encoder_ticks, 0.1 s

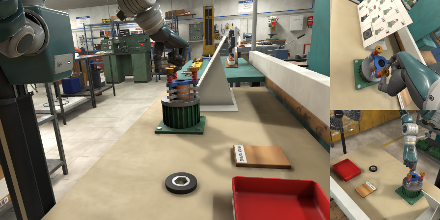R joints 145 46 -145 125 99 -29 26, 462 -92 170, -1 0 -100, 74 67 -1, 12, tips 18 28 107, 18 65 108, 7 45 63, -11 43 56, -22 42 51. Torso joints 610. Base. Camera 484 -772 264, -6 96 -28, 100 5 -7
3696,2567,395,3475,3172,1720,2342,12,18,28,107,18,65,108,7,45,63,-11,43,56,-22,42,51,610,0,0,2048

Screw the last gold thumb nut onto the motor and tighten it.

3709,2540,407,3521,2964,1642,2724,0,17,30,105,19,58,106,6,45,64,-11,43,57,-22,42,51,610,0,0,2048
